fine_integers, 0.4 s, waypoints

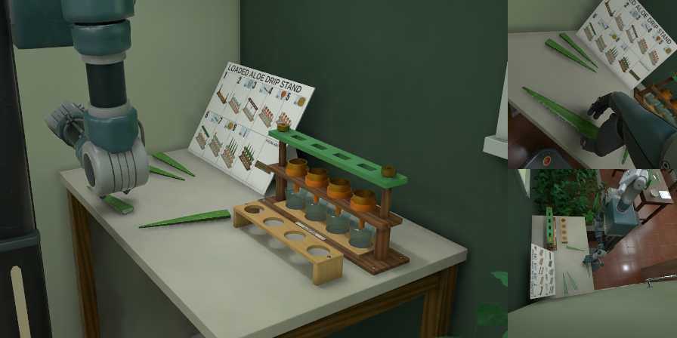R 160 215 44, 0 -1 -100, 97 24 0, 41, tips 15 19 125, 24 75 126, 6 75 125, -10 40 66, -22 39 60. Base. Camera -161 -1105 595, 44 83 -35, 89 -46 1
15956,21487,4359,19362,24705,-76,4143,1486,1852,12480,2368,7493,12580,608,7498,12544,-1018,4025,6580,-2157,3894,5957,0,0,0

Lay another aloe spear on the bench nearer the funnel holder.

16577,21680,1421,19465,24627,-74,4148,1480,1864,12481,2370,7483,12580,606,7504,12541,-1028,4047,6521,-2072,3915,5922,20,4,-6
